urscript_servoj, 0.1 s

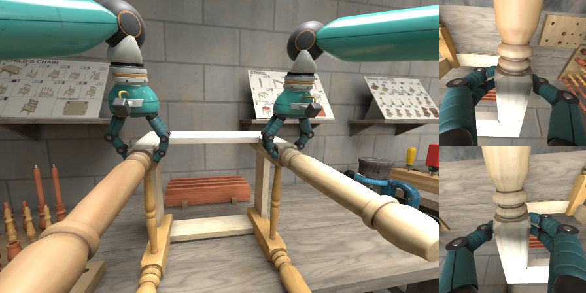R joints 82 69 -56 96 81 -89 -39, 552 -287 1015, 26 -3 -97, 11 99 -1, 46, tips 0 -32 145, 12 31 146, -12 31 146. L joints 88 31 -48 77 64 -100 -39, 585 53 1016, 26 -2 -96, 10 100 0, 45, tips 0 32 145, 12 -30 146, -12 -30 146. Torso joints 474. Base. Head -15 8. Camera 198 -24 1086, 96 -25 -15, -25 -97 0
servoj([1.4298, 1.1973, -0.9818, 1.6696, 1.4100, -1.5552, -0.6860]) # right
rq_move(163) # right
set_thumb([0.000, -0.032, 0.145]) # right
set_index([0.012, 0.031, 0.146]) # right
set_middle([-0.012, 0.031, 0.146]) # right
servoj([1.5332, 0.5412, -0.8409, 1.3506, 1.1157, -1.7453, -0.6837]) # left
rq_move(163) # left
set_thumb([0.000, 0.032, 0.145]) # left
set_index([0.012, -0.030, 0.146]) # left
set_middle([-0.012, -0.030, 0.146]) # left
set_torso([0.474])
set_base([0.000, 0.000, 0.0000])
set_head([-0.2568, 0.1460])

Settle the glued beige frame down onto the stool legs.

servoj([1.4356, 1.1919, -0.9840, 1.6588, 1.4216, -1.5739, -0.6924]) # right
rq_move(193) # right
set_thumb([0.000, 0.000, 0.133]) # right
set_index([0.012, 0.006, 0.138]) # right
set_middle([-0.012, 0.006, 0.139]) # right
servoj([1.5357, 0.5350, -0.8414, 1.3439, 1.1228, -1.7549, -0.6838]) # left
rq_move(193) # left
set_thumb([0.000, 0.000, 0.133]) # left
set_index([0.012, -0.004, 0.137]) # left
set_middle([-0.012, -0.006, 0.140]) # left
set_base([0.000, 0.000, 0.0001])
